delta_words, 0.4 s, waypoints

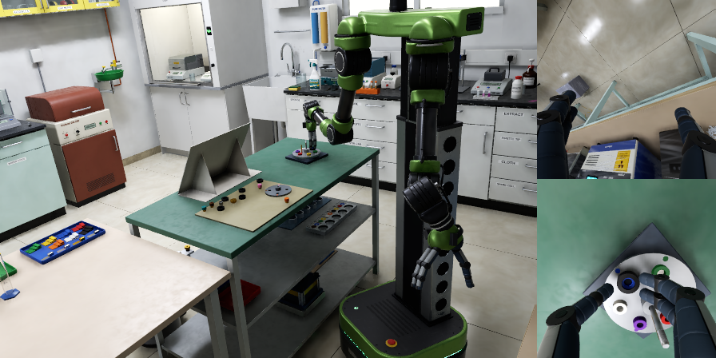R 171 787 2424, 0 100 0, 4 0 -100, 34, tips 0 -26 146, 12 25 147, -12 24 146. L 385 721 984, -12 93 -35, 97 19 16, 126, tips 0 75 145, 12 -74 147, -12 -74 147. Base. Camera 848, -4 37 93, 100 9 0

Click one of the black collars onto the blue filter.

R left 1 up 6 away 22 tipaway 3 open 1t500500500i500500500m500501500 L right 0 tipaway 0 B500500500
